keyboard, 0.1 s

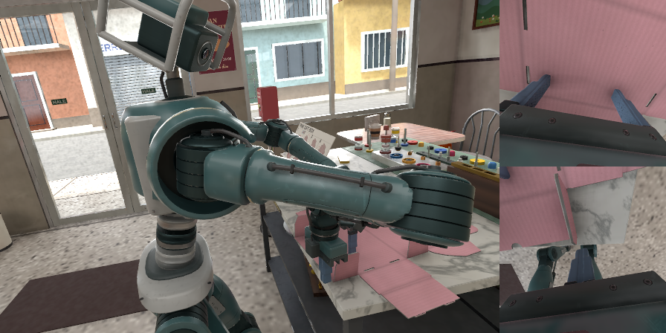R 134 497 601, -1 100 1, 34 1 -94, 0. L 220 515 775, 1 100 0, 29 0 -96, 110. Base. Camera 530, -3 30 95, 99 11 0

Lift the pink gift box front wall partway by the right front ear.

R> d8 r3 w2
